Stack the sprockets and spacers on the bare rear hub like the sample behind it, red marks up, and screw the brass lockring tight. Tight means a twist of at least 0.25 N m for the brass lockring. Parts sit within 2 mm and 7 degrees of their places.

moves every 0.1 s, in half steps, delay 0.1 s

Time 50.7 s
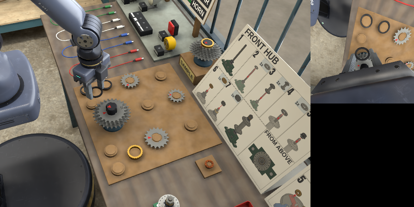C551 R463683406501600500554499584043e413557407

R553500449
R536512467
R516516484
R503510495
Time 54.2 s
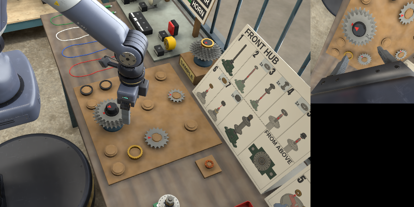C551 R492680389501600501520499598091e431565399

R561530477500466500500
R555542478500464500500
R544552482500466497500
R528558488500466497500
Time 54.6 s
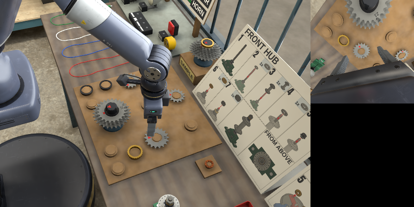C551 R506687383500600501493499600091e443574396

R515550493498474499500
R507534497500488500500
R503518500
R498508499
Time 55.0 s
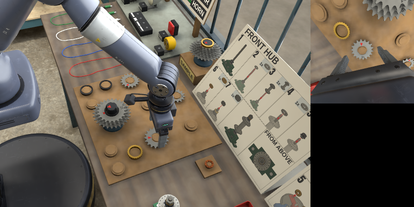C551 R511698381500600500474500597091e451582394

hold
hold
hold
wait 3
R499512502498498499500
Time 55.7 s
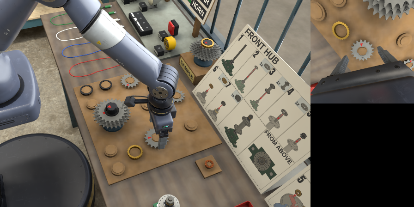C551 R511699381500600501475500597091e451582394

R500524500
R500526500
R500520500
R499512502
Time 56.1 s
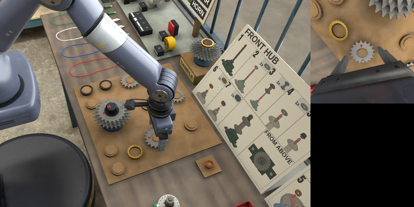C551 R511703381501600500474500597091e453584394

R497506500
hold
R498500499
R498500499500500500473
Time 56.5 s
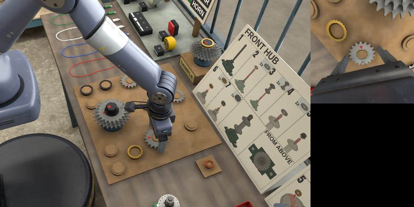C551 R511705381501600500474500597091e454585393

hold
hold
hold
hold
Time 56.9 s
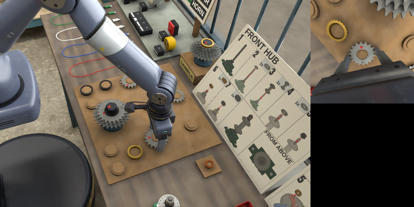C551 R511705381501600500474500597076e454585393

hold
R499496502
R499486502
R497474500500498500500
R494456501500492500500
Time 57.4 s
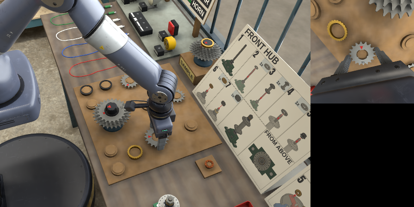C551 R511703382501600500474500596076e454585394

R488438504500486500500
R470426511500484500500
R450422518500482500500
R430434526500482500500
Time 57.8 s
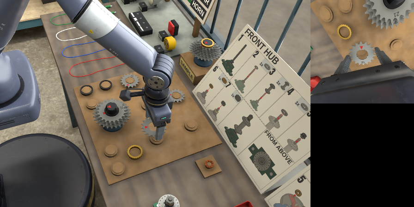C551 R507690383501600500464501593076e446577395

R415452533502482501500
R408470536502482501500
R407484537500482500500
R415496533500484500500
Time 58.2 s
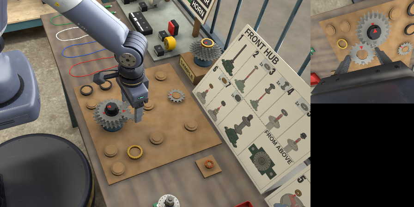C551 R488681390501600500451500587076e430564400

R431506527500484503500
R456512518500488503500
R480514508
R492510501
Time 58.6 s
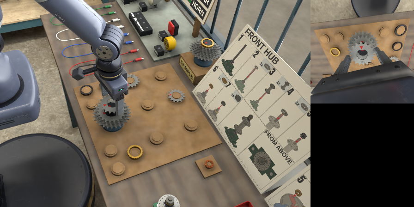C551 R476682395501600500443500582076e421560403

hold
R500500500
R500500500
hold
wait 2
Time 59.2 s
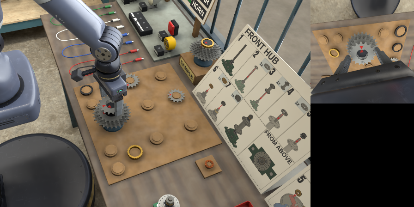C551 R475684395501600500443500582076e422560403

R500504497500498500500
R500510497
R498514499500498500500
R500516500
R500520500
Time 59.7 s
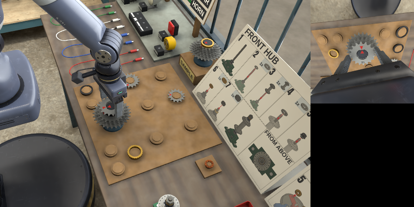C551 R475686395500600500442500581076e423561402

R498522499
R498516499
R498510499
R498506499
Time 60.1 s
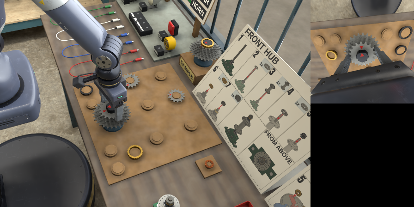C551 R475690395500600500442500581076e427562402

hold
hold
R498500499500500500514
R498500499500500500510
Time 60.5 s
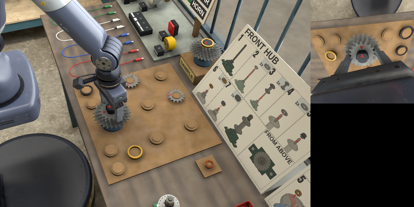C551 R475691395501600500442500581076e427563402

hold
hold
R500496500
R500482503
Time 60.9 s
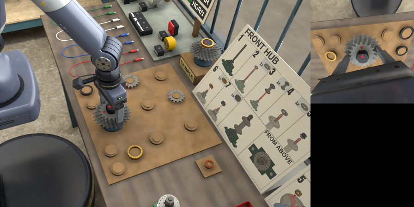C551 R475691395501600500442500581086e427563402

R499464509
R492452529
R486450551
R481470575
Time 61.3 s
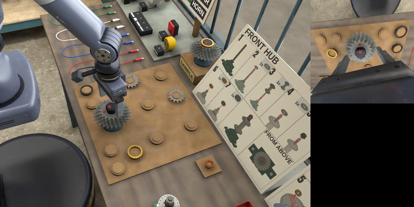C551 R474684398501600500442500581086e422560404

R478492590500500500472
R478508597
R477520594
R479536588
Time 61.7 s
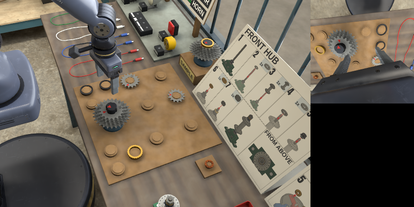C551 R470681416501600500442501581074e416558411

R482550578
R486560554
R492564531
R495548514
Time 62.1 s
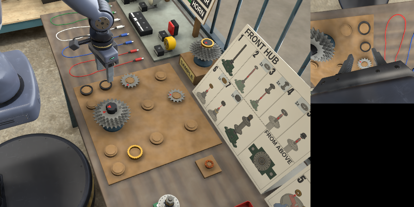C551 R466691433501600500442501581058e423561420

R498528503
R500514500
hold
hold
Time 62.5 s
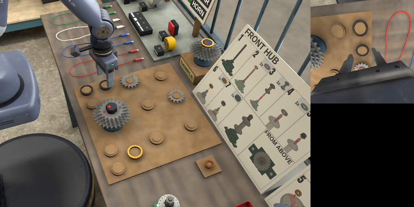C551 R466698435501600500442500581058e429565423

R498500499
hold
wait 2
R498514499500502500500
R498526499
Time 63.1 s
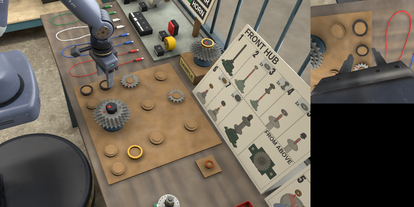C551 R466699435501600500442500581058e429565423

R500526500502502501500
R500520500
R500514500
R498508499
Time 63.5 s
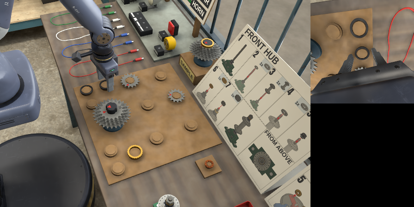C551 R466704435500600501443499582058e434568424

hold
hold
R501500498500500500473
hold
hold
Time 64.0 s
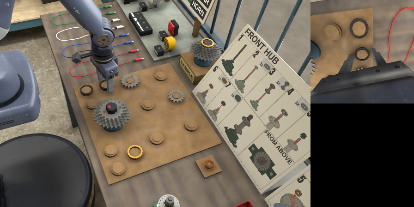C551 R466705435500600501443499582054e435569424

hold
R498496499
R498486499
R498474499
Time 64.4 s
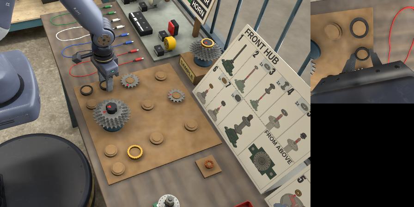C551 R466705435500600501443499582043e435569424

R499454494
R502438487
R507424466
R512422445
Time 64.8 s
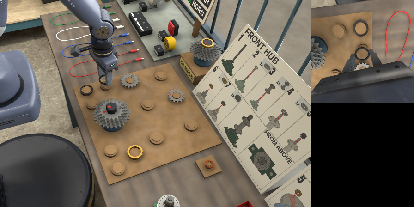C551 R466696434500600501443499582043e427563421

R517436424
R520456409
R525474400498500499500
R526488398
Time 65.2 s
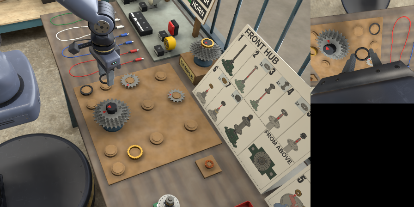C551 R469682418500600501443499582043e417558411

R522500407
R518508422
R512514449
R506516475
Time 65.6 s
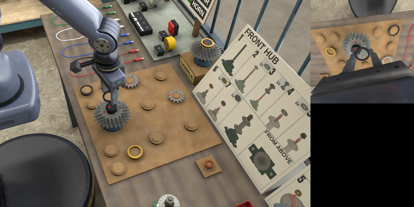C551 R474681399501600501443500582043e419559404

R501512491
R500506497
hold
hold
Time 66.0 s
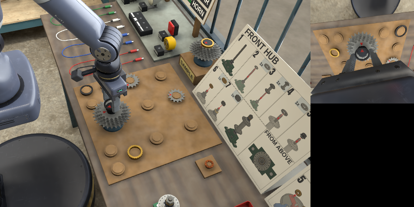C551 R475683395501600500443500582043e422560403

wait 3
R498506499
R497510500
R499514502
R500514500
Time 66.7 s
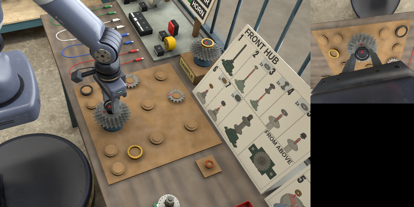C551 R475685395501600500443500582043e422560402

R500518500
R498520499
R498516499
R500510500
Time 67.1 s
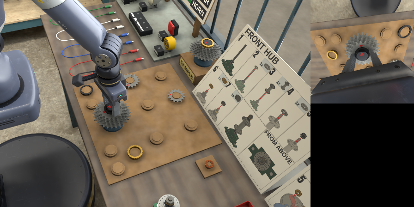C551 R475689395501600500443500582043e426562402

hold
hold
R500502500500500500515
R500502500500500500510
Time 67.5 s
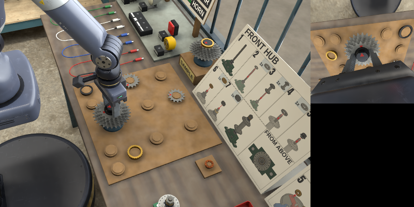C551 R475690395501600500443500582043e427562402

hold
hold
R498498499500500500530
R499486502500498500500
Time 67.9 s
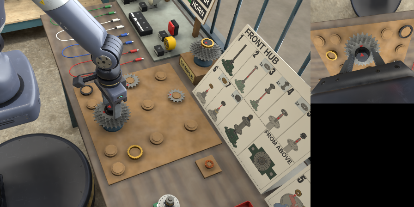C551 R475690395501600500443500582055e427562402

R501470508500494500500
R506458529500488500500
R512456548500484500500
R518468572500480500500
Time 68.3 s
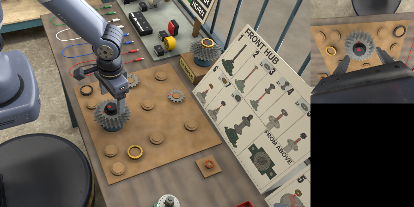C551 R476683400501600500438500578083e423560404

R521486584500480500500
R522502589500480500500
R523510592502480501500
R521516591503480500500
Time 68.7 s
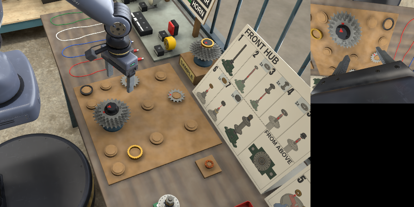C551 R481681418501600500427501568083e423560411

R520524586501480498500
R519540577500480500500
R517552566502478501500
R512558545503480500500
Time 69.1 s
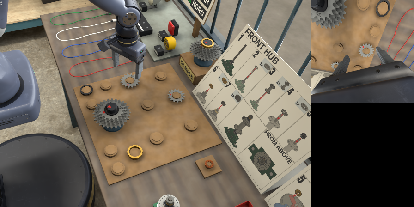C551 R485688436500600499417500556083e430565420

R506556526501482498500
R502540511501488498500
R499522504
R500510500
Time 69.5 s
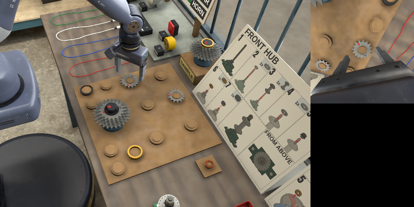C551 R487698442501600500411500546083e438572426

R498504499
hold
hold
hold
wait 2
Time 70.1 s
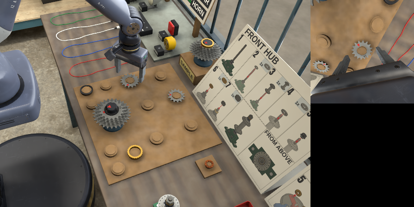C551 R487699442501600500411500546083e439572426

R500514497
R500526497499500502500
R501526498
R500520500
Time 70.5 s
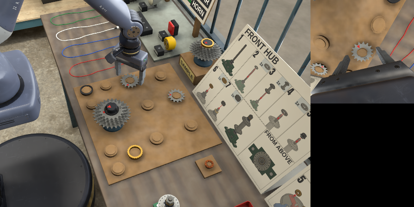C551 R487703442500600500411500546083e441574426

R498512499
R498506499
hold
hold
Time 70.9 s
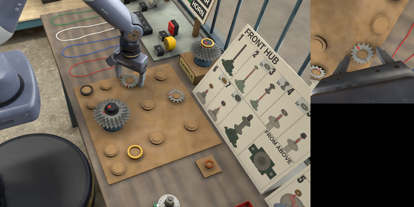C551 R487705442500600500411500546083e443576427

R498500499500500500473
hold
hold
hold
hold
